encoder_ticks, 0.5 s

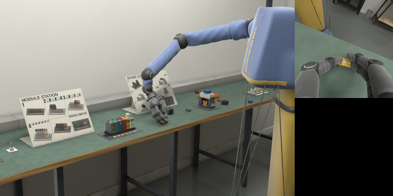R joints 78 27 -112 79 -53 36 82, 694 -31 25, -47 49 -74, 52 83 22, 22, tips 0 -22 174, 15 17 174, -15 28 177. Torso joints 884. Base. Camera 690 2529 853, 5 -97 -25, -100 -5 1
2934,2353,772,2944,1441,2460,2984,22,0,-22,174,15,17,174,-15,28,177,884,0,0,2048

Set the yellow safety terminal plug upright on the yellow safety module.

2941,2360,779,2958,1435,2457,2990,0,0,4,164,15,1,169,-15,-2,167,884,0,0,2048
